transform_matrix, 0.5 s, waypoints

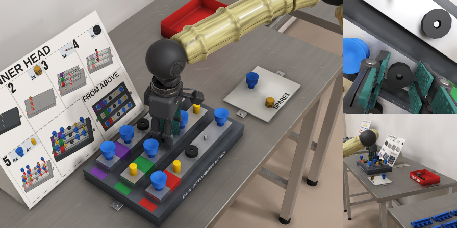R 687 -172 935, 0 0 -100, -2 100 0, 38. Base. Camera 343 642 1871, 27 -66 -70, -93 -38 0
matrix: -1.000 -0.024 0.003 0.687 -0.024 1.000 0.000 -0.172 -0.003 0.000 -1.000 0.935; gripper: 0.038
base: 0.000 0.000 0.000

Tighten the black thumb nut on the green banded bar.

matrix: -0.475 -0.880 0.002 0.687 -0.880 0.475 -0.004 -0.172 0.003 -0.003 -1.000 0.934
